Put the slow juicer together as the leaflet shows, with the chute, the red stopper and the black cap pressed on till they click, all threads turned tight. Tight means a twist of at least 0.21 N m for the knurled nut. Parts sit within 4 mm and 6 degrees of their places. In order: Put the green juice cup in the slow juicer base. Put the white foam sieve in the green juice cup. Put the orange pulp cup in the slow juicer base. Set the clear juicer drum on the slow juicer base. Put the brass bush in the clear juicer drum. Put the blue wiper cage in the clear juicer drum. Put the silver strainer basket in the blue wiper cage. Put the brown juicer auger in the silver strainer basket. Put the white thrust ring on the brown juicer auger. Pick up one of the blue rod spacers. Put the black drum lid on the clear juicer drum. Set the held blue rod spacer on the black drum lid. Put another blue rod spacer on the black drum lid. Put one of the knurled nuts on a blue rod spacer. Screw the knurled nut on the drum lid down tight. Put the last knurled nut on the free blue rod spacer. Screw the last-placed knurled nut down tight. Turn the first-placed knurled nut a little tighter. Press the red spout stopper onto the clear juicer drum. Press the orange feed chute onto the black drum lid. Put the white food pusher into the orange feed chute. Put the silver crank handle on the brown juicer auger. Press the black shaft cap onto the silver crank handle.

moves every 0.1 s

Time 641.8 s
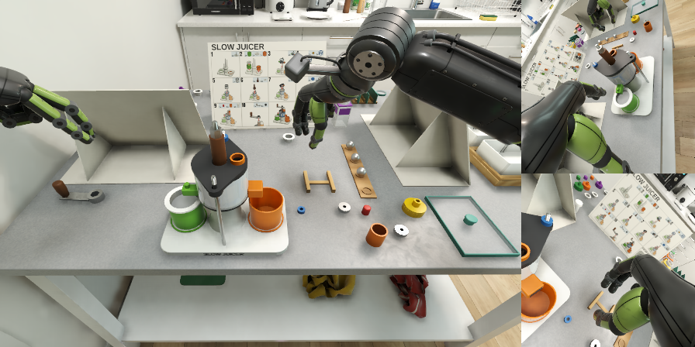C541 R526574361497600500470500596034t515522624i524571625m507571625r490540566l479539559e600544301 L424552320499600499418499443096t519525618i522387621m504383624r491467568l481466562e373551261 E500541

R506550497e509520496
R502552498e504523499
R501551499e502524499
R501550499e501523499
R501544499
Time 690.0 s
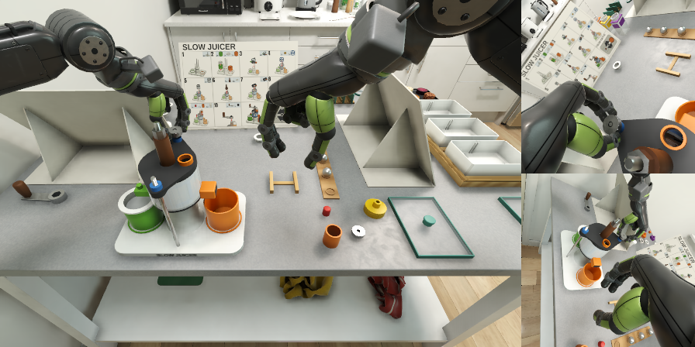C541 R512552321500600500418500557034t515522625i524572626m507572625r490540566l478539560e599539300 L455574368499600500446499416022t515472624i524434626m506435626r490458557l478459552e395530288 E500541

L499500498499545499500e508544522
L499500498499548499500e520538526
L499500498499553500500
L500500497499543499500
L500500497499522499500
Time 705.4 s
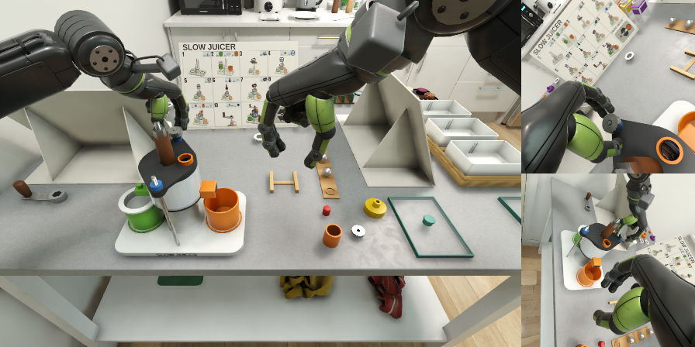C541 R512552321500600500418500557034t515522625i524572626m507572625r490540566l478539560e599539300 L455574368500600499481499402039t514480624i523426625m506426625r490460565l479461559e395538291 E500541

L501499499500449500500
L502499499500446500500
L502499500500445500500
L501498500499445501500e546487523
L501499499499445501500e550487521
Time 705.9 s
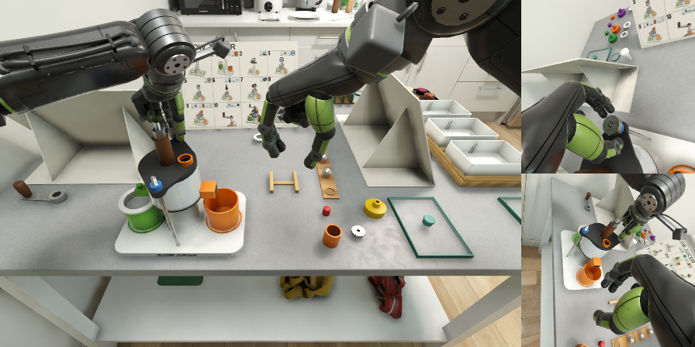C541 R512552321501600500418500557034t515522625i524572626m507572625r490540566l478539560e599539300 L454574368500600499572499431039t514480624i523426625m506426625r491460566l479461559e411530300 E500541

L501499498499445501500e555483516
L501500498499445500500e560479511
L501497499500448500500e558488509
L501496499500460500500
L500499498499473500500e531509507
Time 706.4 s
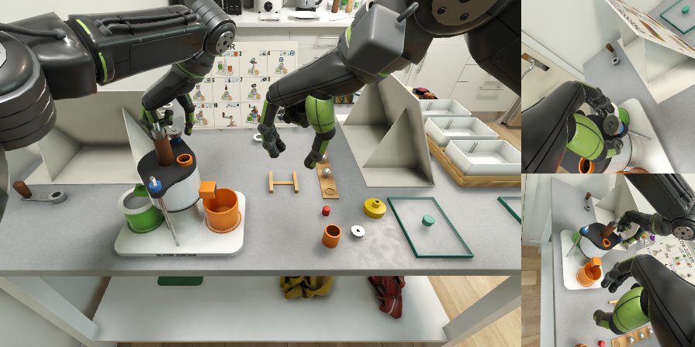C541 R512552321500600500418500557034t515522625i524572626m507572625r490540566l478539560e598539300 L454574368500600499599500512039t514480624i523426625m506426625r491460566l479461559e437524306 E500541

L498501498499478500500e529506505
L498500498499479501500e533504502
L499499499500481500500e536503501
L501498499501488500500
L501497499
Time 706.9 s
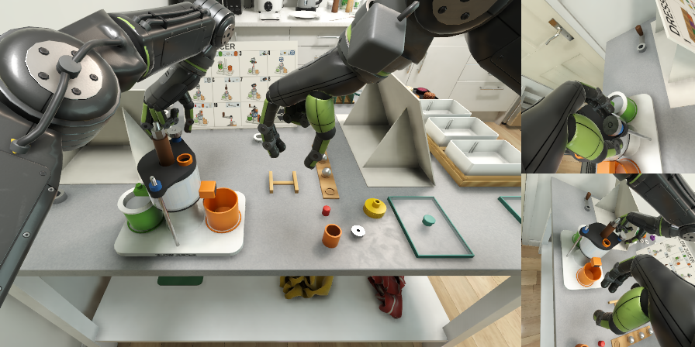C541 R512552321500600500418500557034t515522625i524572626m507572625r490540566l478539560e598538300 L454573368500600499591501542039t514480624i523426625m506426625r491460566l479461559e452525307 E500541

hold
L498500498500500500500
hold
Lt501496500i500503500m500505500
hold
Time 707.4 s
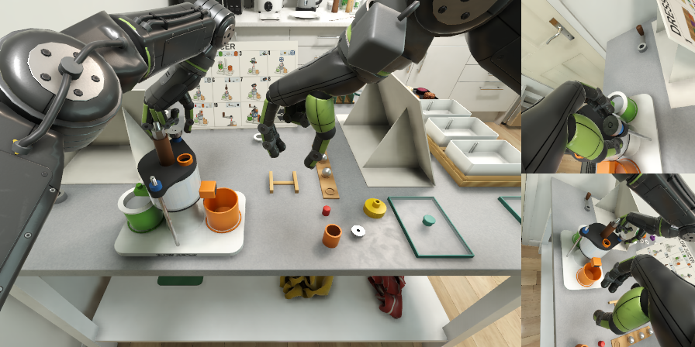C541 R512552321500600500418500557034t515522625i524572626m507572625r490540566l478539560e599538300 L454574368500600499591501542036t515478624i523428625m506428626r491460566l479461559e453526307 E500541

Lt500496500i500504500m500505499
Lt500496500i500503500m500505499
Li500503500m500505500
Lt500496500i500503500
Lt500501500i500503500m500504500
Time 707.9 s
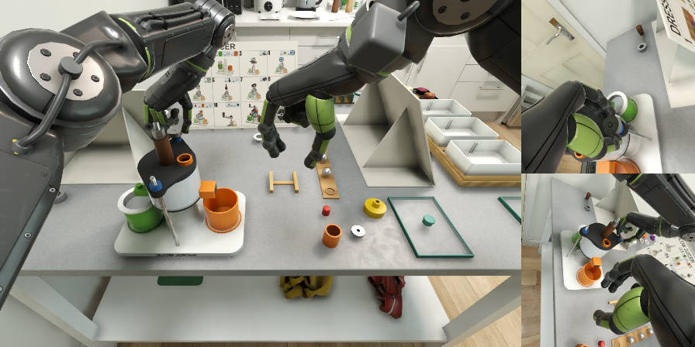C541 R512552321500600500418500557034t515522625i524572626m507572625r490540566l478539560e599539300 L454574368500600499591501542026t515474624i523433625m506435625r491460566l479461559e453526307 E500541

Li500503500m500499500
Li500503501m500499500
L499499499i500503500
Lt500499500i500499500
Lt500495499i500501499m500503499r500500499
L500499498500501500500r500500497l500499498
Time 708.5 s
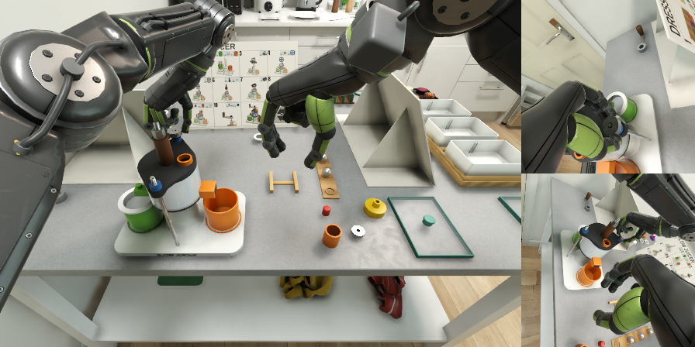C541 R512552321500600500418500557034t515522625i524572626m507572625r490540566l478539560e599538300 L454574368500600499591501542025t515474624i523434625m506435625r491460565l479461559e453526307 E500541

L499499498500507500500l500500497
L499499498500515500500i500502500r500500497
L499499498500528500500l500499498e471480492
L499499498500540499500t500496500r499499498
L499499498501548499500t500495499i500503499l500499498e452482487
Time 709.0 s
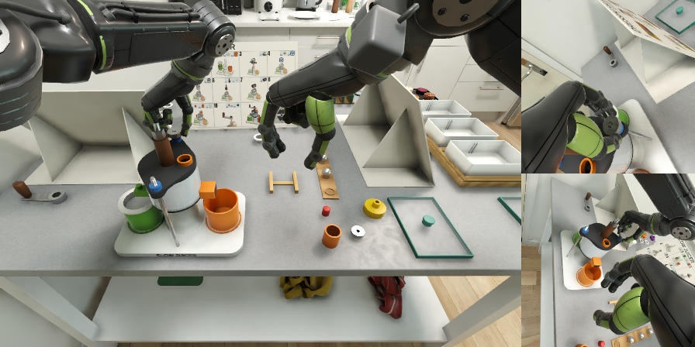C541 R512552321500600500418500557034t515522625i524572626m507572625r490540566l478539560e599539300 L454574368500600498600500494023t515473624i524434625m506436625r490459561l478460555e441517304 E500541

L499499498501552500500m500502500r500499498
L500499499500554499500t500495499i499504499
L500499499500555499500t500494499i499505499m500503499r500499498l501500499e451495480
L500499498500556500500l500499499
L500499497500556500500t499496499i500504499m500501499
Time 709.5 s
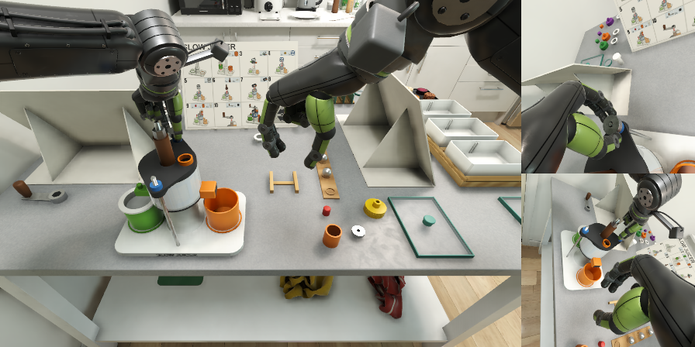C541 R512552321500600500418500557034t515522625i524572626m507572625r490540566l478539560e599539300 L454574368499600499546499411022t516472624i524434626m506436625r490458559l478459553e414513293 E500541

L501499498500554499500m500502499e456517483
L501500498500550499500t499496499i499506498
L501499497500547499500t500495499m500504499
L500499498500544499500r500500499l501500499
L500499498500543499500
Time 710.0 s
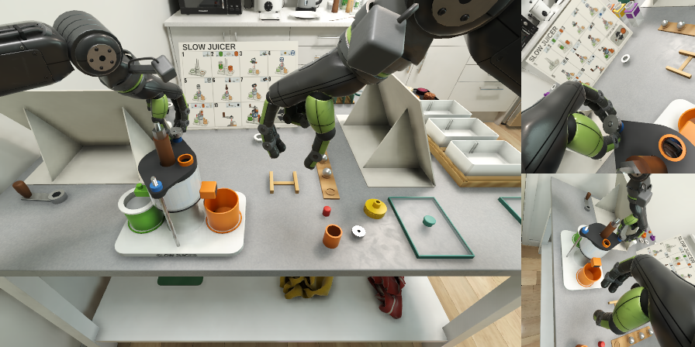C541 R512552321500600500418500557034t515522625i524572626m507572625r490540566l478539560e599539299 L454574368499600499466499406022t515472624i524433625m506435625r490458558l478459553e396525287 E500541

L501499498500544500500e495536511
L501499498499545500500e504544519
L500499498499547499500e515543525
L500500497499551499500t501496499e529532530
L500500497499549499500
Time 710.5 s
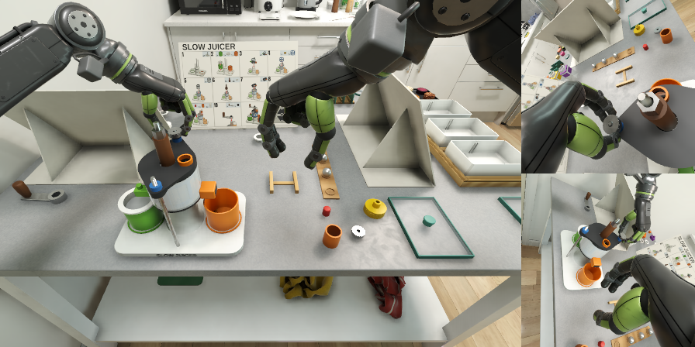C541 R512552321500600500418500557034t515522625i524572626m507572625r490540566l478539560e599538299 L454574368500600500403500474022t515472624i524433625m506435625r490458558l479459552e400544297 E500541

L500500497499531499500i499507499
hold
hold
hold
Lt501497500i500504499m500503499
L499499497499499501500t501499500i500501500m500501500
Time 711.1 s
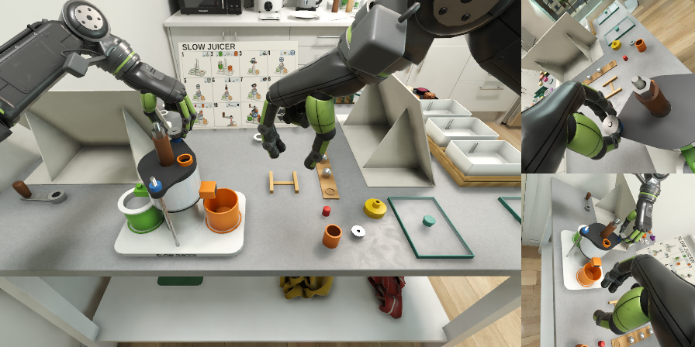C541 R512552321500600500418500557034t515522625i524572626m507572625r490540566l478539560e599538299 L455574368501600500400501492022t514472624i524434626m506435625r490458558l479459552e407545301 E500541

L499499497500497501500t500501500i500499500m500499500
L500500497500493501500t500504500i500497500m500497500
L499500497499487500500t500506500i500494500m500494500
L500500498499480500500t501506500i500492499m500491499r500501504l500500502
L500500499500467500500i500495499m500492499l500500503
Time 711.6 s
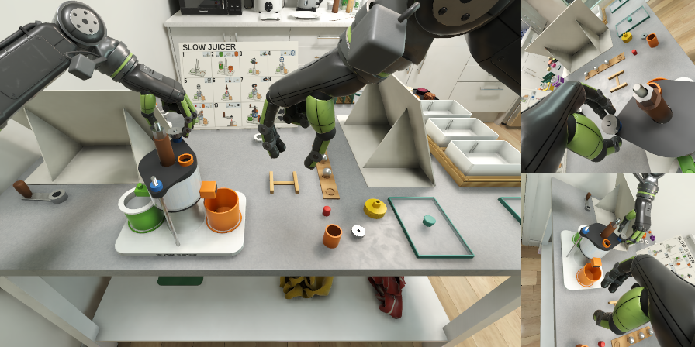C541 R512552321500600500418500557034t515522625i524572626m507572625r490540566l478539560e599539300 L454574368500600500404500473035t514478624i524428626m506428625r490458559l479459553e402546299 E500541

L501499499500456500500i500498500m500497500l500500503
L501499498500452500500t500501500r500500502l501503504e481487483
L502499498500452500500i500501500m500502500r500500502l501502503
L502498498500453500500r500500502l500501503
L502498499500453499500r500500502l500500502
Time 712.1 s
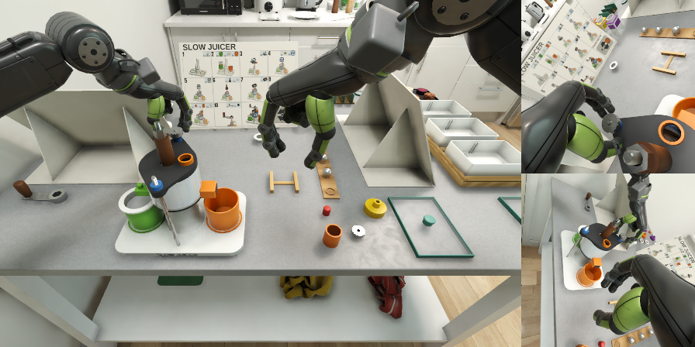C541 R512552321500600500418500557034t515522625i524572626m507572625r490540566l478539560e599539300 L454574368499600499450499414039t515480624i524426625m506426625r490459563l479461558e394540291 E500541

L502499499500451500500r500500502e514482507
L501499499500448500500
L501498499500446500500r500501501
L501499500500445500500e540485522
L501499500499445501500
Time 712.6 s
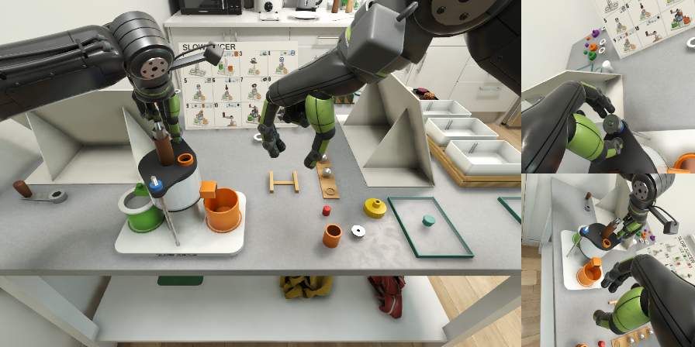C541 R512552321501600500418500557034t515522625i524572626m507572625r490540566l478539560e599539300 L454574368500600500550499413039t515480624i524426625m506426625r490460566l479461560e407531298 E500541

L501499499499445501500e551490522
L502500498499445501500e556482516
L501499498499445500500e561478511
L500497498500449500500e556489509
L500497498500461500500
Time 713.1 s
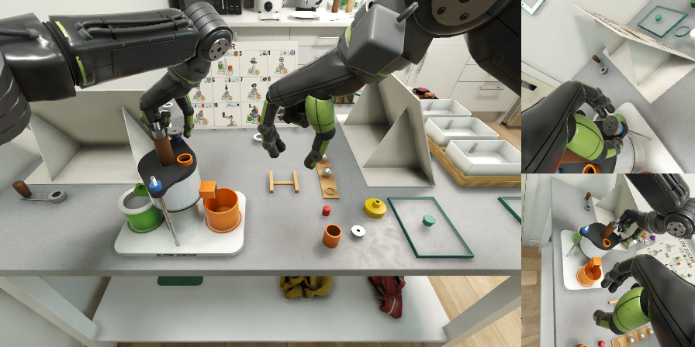C541 R512552321500600500418500557034t515522625i524572626m507572625r490540566l478539560e599539300 L454574368500600499600500496039t515480624i524426625m506426625r490460566l479461560e434523306 E500541

L500499499499473500500e532508507
L499501499499478500500e531505504
L498500498500479501500e534501501
L499498498500481500500e534503500
L501497499501489500500
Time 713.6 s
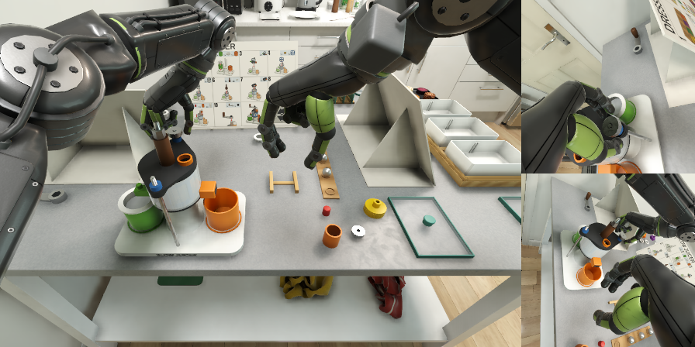C541 R512552321500600500418500557034t515522625i524572626m507572625r490540566l478539560e599539300 L454574368500600499592501540039t515480624i524426625m506426625r490460566l479461560e451525307 E500541

L501498499
hold
hold
Lt500496500i500504500m500505500
hold
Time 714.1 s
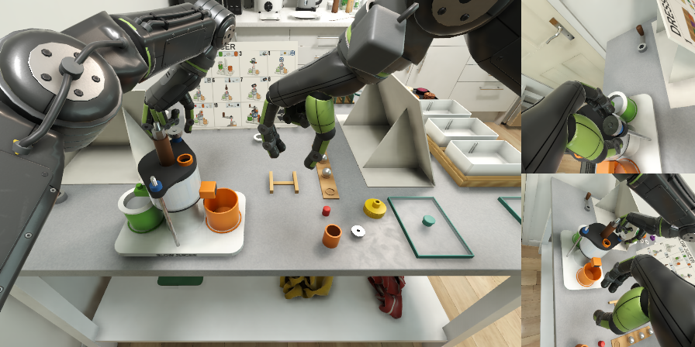C541 R512552321500600500418500557034t515522625i524572626m507572625r490540566l478539560e599539300 L455574368500600499590501543037t515479624i524427625m506427625r490460566l479461560e453526307 E500541

Lt500496500i500504500m500504500
Lt500497500i500504500m500505500
Lt500497500i500504500
Lt500497500i500504500m500505500
Lt500497500i500504500m500505500
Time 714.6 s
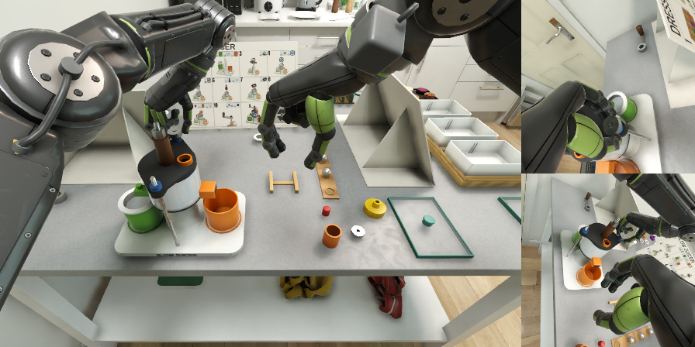C541 R512552321500600500418500557034t515522625i524572626m507572625r490540566l478539560e599539300 L454574368500600499591501542024t515474624i524435625m506435626r490460566l479461560e453526307 E500541

Lt500501500i500505500m500499500
Lt500497499i500501499m500501499
Lt501492498i499502499m500503498r500499498l500500498
L499500498500502500500t501494499i499500499m500503499r500500497
L499500498500509500500i499501500r500500497l501500497
L499499498500517499500i500502500r500500497e481488496
L499499498500530499500t499496500l500499498
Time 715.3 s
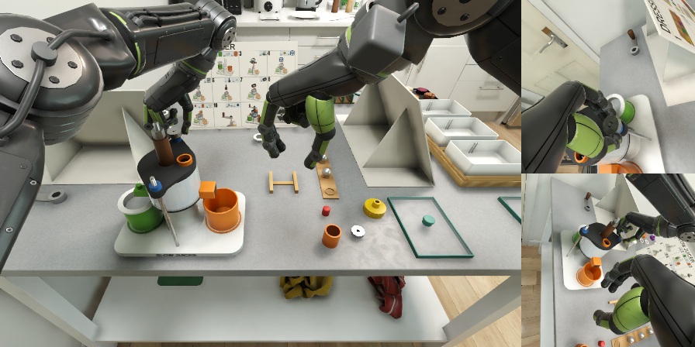C541 R512552321500600500418500557034t515522625i524572626m507572625r490540566l478539560e599539300 L454574368500600499594501534024t516473624i523434625m506435625r490460563l479461557e448522306 E500541

L499500498500540500500t498496499r500499498l500499498e462480489
L499499498500547500500
L499499499500551500500t498494499i499504499r499499498
L500499499501553499500t500494499m500502500l500499499
L500499498500553499500t500493499r500499498l500499498
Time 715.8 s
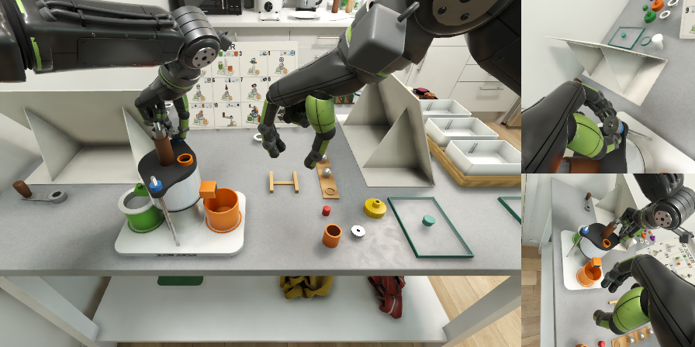C541 R512552321500600500418500557034t515522625i524572626m507572625r490540566l478539560e599539300 L454574368499600499584500446022t515473624i523434625m506436625r490459560l479460554e425513298 E500541

L500499498500553500500t500496499i500504499
L500499498500554500500t500496499
L500499498500552499500t500495499i500505499m500503499e457516483
L501499498500550499500
L501500497500548499500i499506499
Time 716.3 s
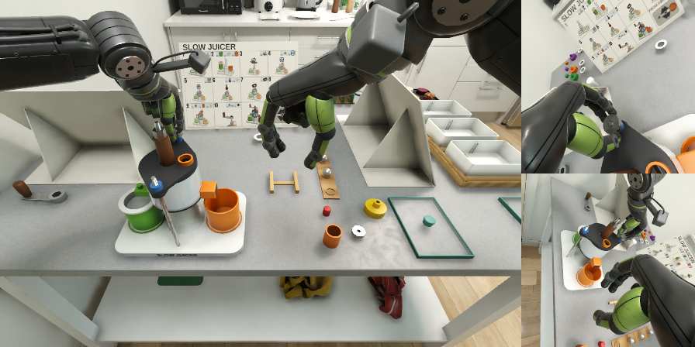C541 R512552321500600500418500557034t515522625i524572626m507572625r490540566l478539560e599539300 L454574368499600499501499400022t515472624i524433626m506436625r490458558l479459553e401519288 E500541

L501500498500545499500r499500499
L501499498500543499500i499507498
L501499498500544500500e494536510
L501500498499545500500e503543518
L500500497498546499500e514542524
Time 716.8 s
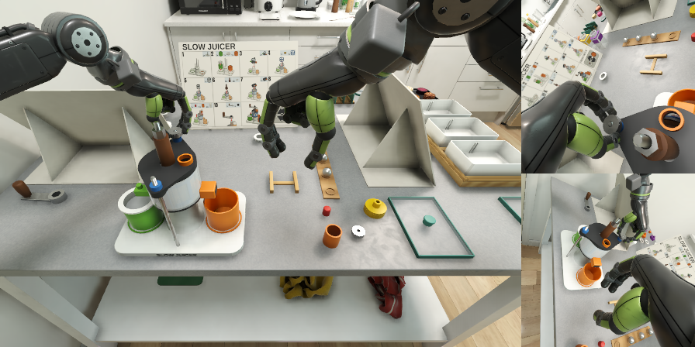C541 R512552321500600500418500557034t515522625i524572626m507572625r490540566l478539560e599539299 L455574368498600500426499432022t514472624i524434626m506435625r490458558l478459553e395537291 E500541

L500500497499549499500
L500500497499540499500
L501500496499520500500
Lt501496499
L500499496499501500500
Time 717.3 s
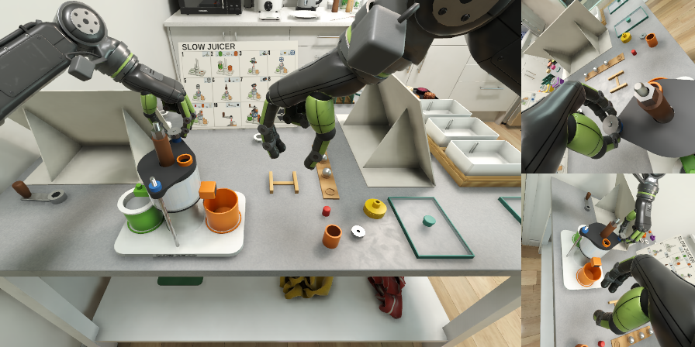C541 R512552321500600500418500557034t515522625i524572626m507572625r490540566l478539560e599539299 L454574368500600501402500479022t514472624i524434625m506435625r490458558l478459553e403544299 E500541

Lt502495499
hold
Lt501498499i500503499m500502499
L500499497499499500500t499500500i500499500m500500501
L500499497499498500500t500502500i500498500m500498500
L500500497499496501500t500504500i500496500m500496500
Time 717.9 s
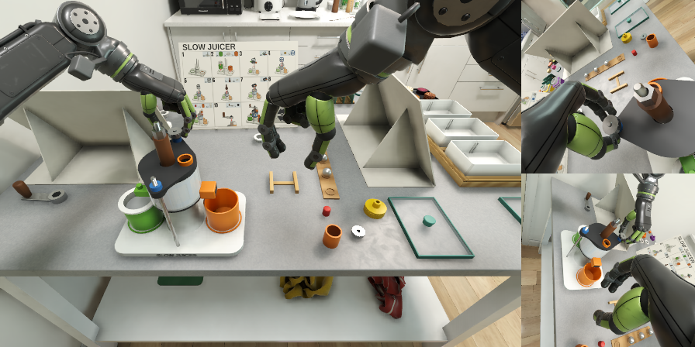C541 R512552321500600500418500557034t515522625i524572626m507572625r490540566l478539560e599539299 L454574368500600500402500478026t513473624i524432626m506433626r490458558l478459553e403544299 E500541

L500500498499490501500t501508500i500493500m500491499r500500502l500500502
L500500498499484500500t501506500m500492499r500501504
L500499499500474500500m500495499l501503503e483495486
L501499499500462500500t501501500m500499500r500500504l501502503
L501499498500455500500m500501500r500499503l501501504
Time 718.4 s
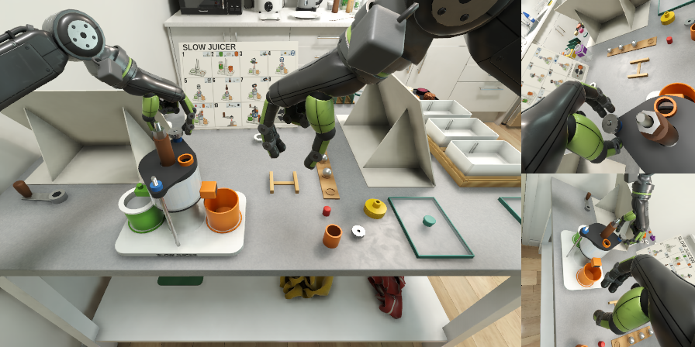C541 R512552321500600500418500557034t515522625i524572626m507572625r490540566l478539560e599539300 L454575368499600499424499435039t514480624i524426626m506425625r490459563l479461557e396542293 E500541

L501499498500454500500r500500502
L502498498500454500500i500501500r500500502e499481494
L502498499500453499500l500500501
L502499499500453500500r500501501
L501500499500451500500r500501501e523481512
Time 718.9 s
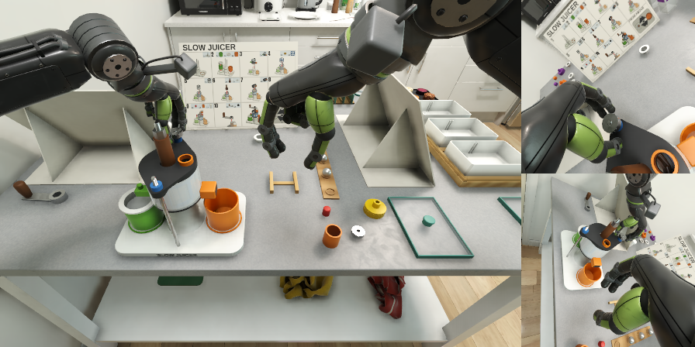C541 R512552321501600500418500557034t515522625i524572626m507572625r490540566l478539560e599539300 L455575368500600499501499400039t515480624i524426626m506426625r490459565l479461559e396533291 E500541

L501498500500449500500
L501497499500464500500
L501498499500485501500
hold
hold
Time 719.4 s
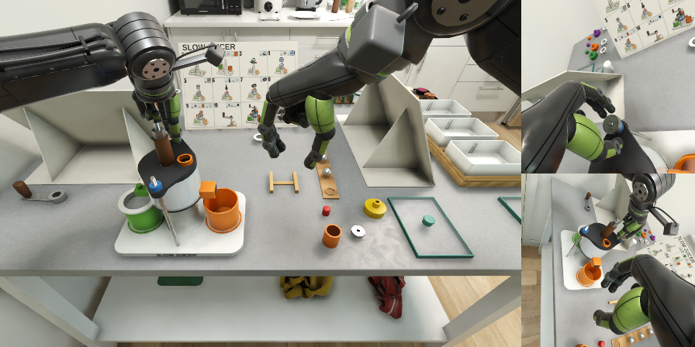C541 R512552321500600500418500557034t515522625i524572626m507572625r490540566l478539560e599539300 L454574368499600499542500409039t515480624i524426626m506426625r490460566l479461559e405528296 E500541

hold
hold
L502499499
L503499499
hold
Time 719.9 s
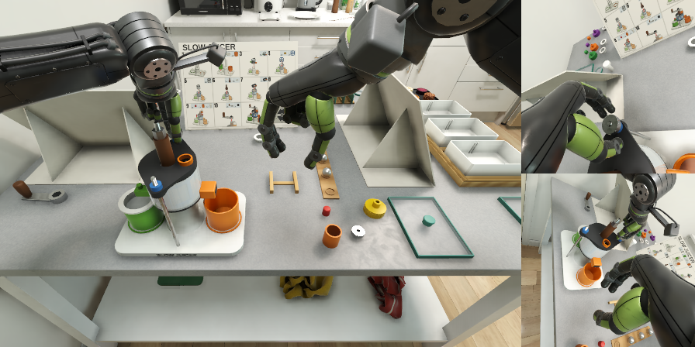C541 R512552321500600500418500557034t515522625i524572626m507572625r490540566l478539560e599539300 L455574368499600499542500409039t515480624i524426626m506426625r490460566l479461559e406528296 E500541

hold
L500499499i500502500m500501500
Lt500496500i500506500m500505500
hold
Li500506500m500505500
Lt500497500i500506500m500505500
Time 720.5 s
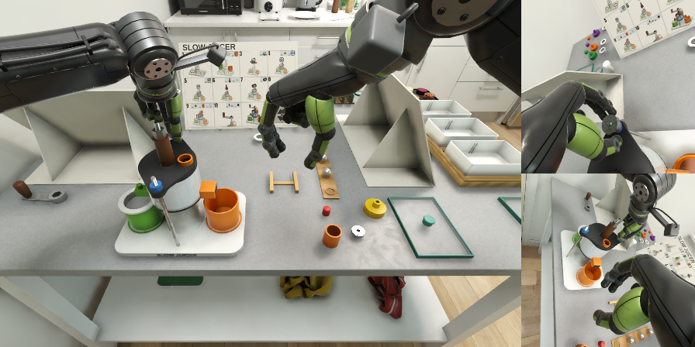C541 R512552321500600500418500557034t515522625i524572626m507572625r490540566l478539560e599539300 L455574368499600499542500409029t515476624i524433626m506431625r490460566l479461559e406528296 E500541

Lt500497500i500506499m500505500
Lt500497500i499501499m500505500
Lt500497501m500499500
Lt500499501
Lt500497500i500504500m500503499
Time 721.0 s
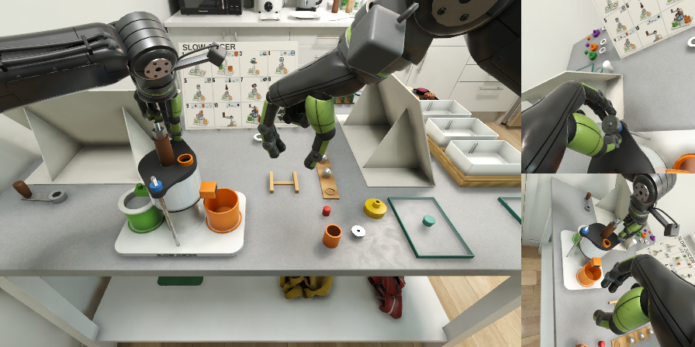C541 R512552321500600500418500557034t515522625i524572626m507572625r490540566l478539560e599539300 L455574368499600499542500409026t515473625i524433625m506432626r490460566l479461559e406528296 E500541

Lt501494498i500506499m500506498r500500497l501500498
L500499499500505500500t500497498i499505499m500505499
L500499499500513500500t500497499i499504499r500500497l501500497
L500499498500527499500t500496499r500500497
L500499498500543499500t500495499l500500498e475512486
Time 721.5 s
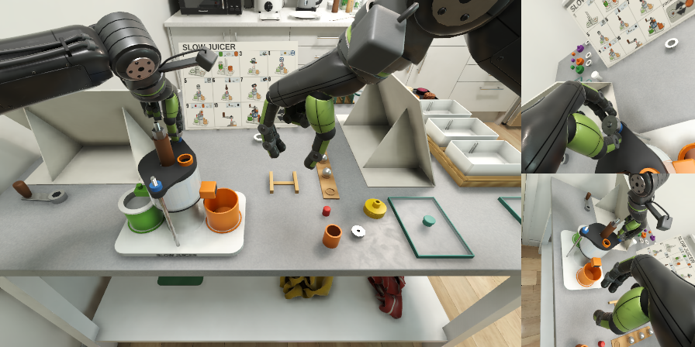C541 R512552321500600500418500557034t515522625i524572626m507572625r490540566l478539560e599539300 L455574368500600499513499401023t515473624i524435625m506434625r490460562l479461556e401530294 E500541

L500499498500550500500t500494499r500500497l500500498
L500499498500549500500l500499498
L501499498500547499500t500495499i499505499r500499498
L501499499501546499500l500499498
L500498499501546500500r500499499
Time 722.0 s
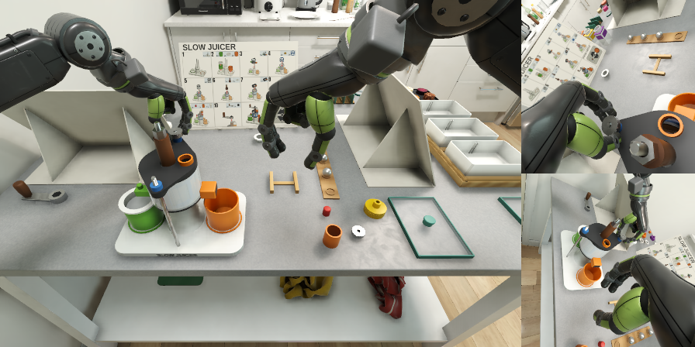C541 R512552321500600500418500557034t515522625i524572626m507572625r490540566l478539560e599539300 L455575368499600499431499428023t516473624i523435626m506435625r490459559l478460553e394539291 E500541

L500498499500548500500e520526521
L500499499500550500500t499495499i500504499r500499499l500499499
L501500498500537499500
L501499498501517500500t498496499r500499499
Lt498494498
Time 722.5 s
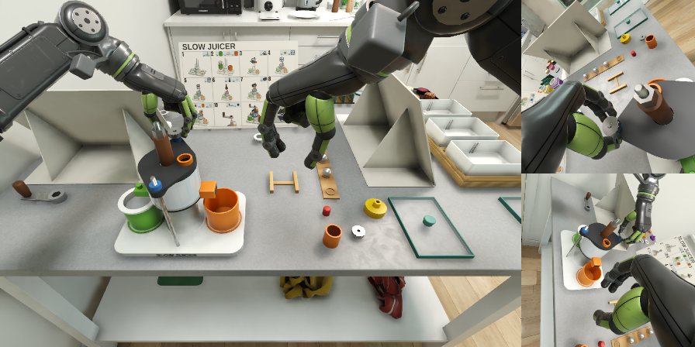C541 R512552321500600500418500557034t515522625i524572626m507572625r490540566l478539560e599538299 L455574368500600500402500480023t515473624i524435626m506436625r490458558l478459552e404546300 E500541

L500499498
hold
Lt500498500i500501500m500501500
Lt500501500i500499500m500499500
Lt500503500i500497500m500497500
Lt500505500i500495500m500495500
Lt500507500i500492500m500491500r500500502l500501502
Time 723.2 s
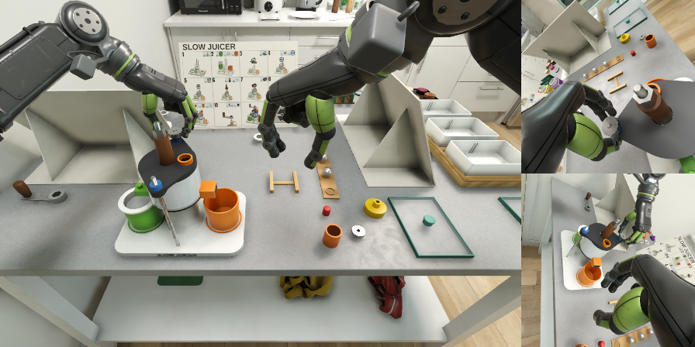C541 R512552321500600500418500557034t515522625i524572626m507572625r490540566l478539560e599539300 L455574368500600500402500480029t515476624i524432626m506432625r490458557l478459552e404546300 E500541

Lt500505500m500493500l501502503
Lr500502506l501503503
Ll501501504
R511499496500503500500 L502489498r500500503l500500504
R525498493500507500500 L505476497500499499500r500500502
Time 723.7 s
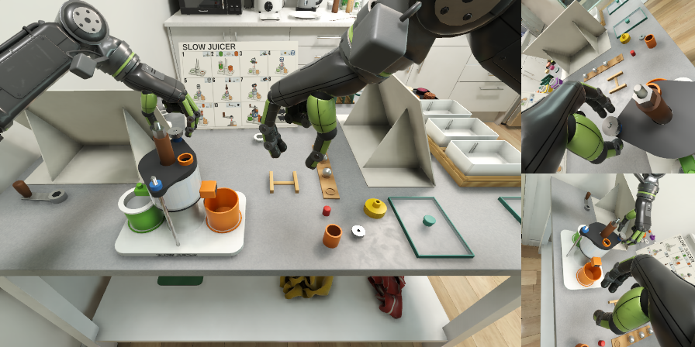C541 R514552321501600500419500558034t515522625i524572626m507572625r490540566l478539560e601539299 L455573368500600500402500480041t514481624i524426626m506425625r490460563l479461557e405546300 E500541

R540497489500511500500 L520476493500496499500r500500502
R550497487500514500500 L539486488500492500500l500500501
R554497487500515500500 L551495486500489500500e506494503
R554497487500516500500 L553498486499488500500r500500501
R554497487499516499500 L552499485499487500500
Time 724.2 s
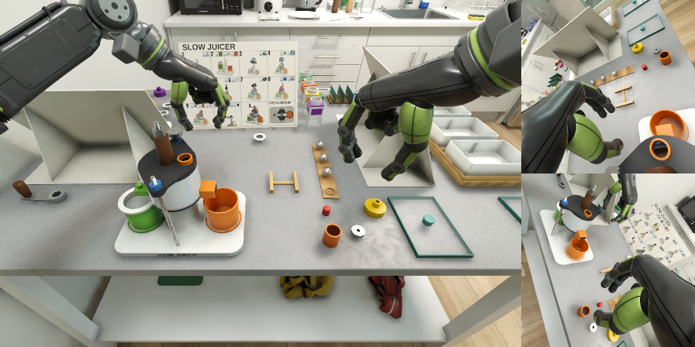C541 R539551315500600501436500577034t515522625i524572626m507572625r490540566l478539560e619541282 L475566363500600499406500465041t514481624i524426626m506425625r490460565l478461559e407541302 E500541

R553497487499515499500 L552499485500487499500
R552497487500515500500e526506453 L551499485500488499500e519489507
R552497487500516500500 L551499485500488499500e525486509
R553497486500516499500 L551499485500488499500e527486508
R553497487499515499500 L551499486500488499500
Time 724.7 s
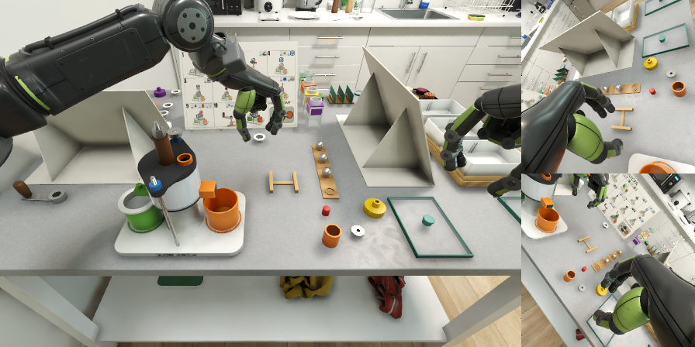C541 R569550308500600500462500592034t515522625i524572626m507572625r490540566l478539560e632546257 L503567356501600499417500444041t514481624i524426626m506425625r490460566l478461559e419536306 E500541

R552496487499515499500 L551499486499488499500
R551497487500516499500 L551499485499487500500
R551497487500516499500 L550499486500487500500
R550497487500515499500 L550498485500488499500e546484500
R541497489500512500500 L551499485500488499500
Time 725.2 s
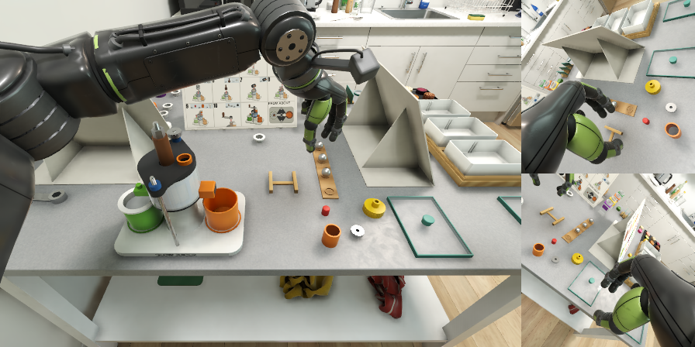C541 R595549303501600499487501599034t515522625i524572626m507572625r490540566l478539560e635551235 L528567350501600498430499428041t514481624i524426626m506425625r490460566l478461559e441528309 E500541

R531497492500509500500 L551499486500488499500
R518498495500506499500 L548507486500488499500
L544517487500489500500
L533530490500492500500e538507494
L518543494500495499500e521524503
